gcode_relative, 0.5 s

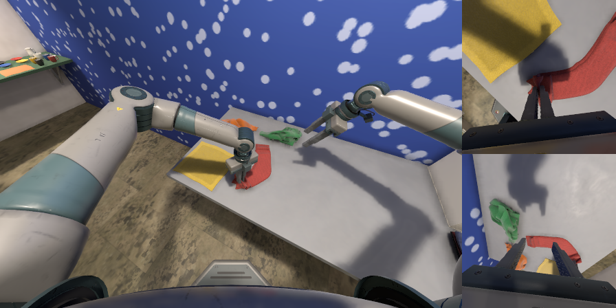R 643 -341 200, 25 34 -91, -93 33 -14, 70. L 524 -46 40, 0 0 -100, 51 -86 0, 6. Base. Head 0 49. Camera 135 -3 670, 66 0 -75, 0 -100 0

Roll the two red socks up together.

T1 G91 G1 X-0.3 Y0.0 Z0.2
T2 G91 G1 X17.6 Y-14.4 Z64.9 A0.0 B-0.3 C2.8 S5.7
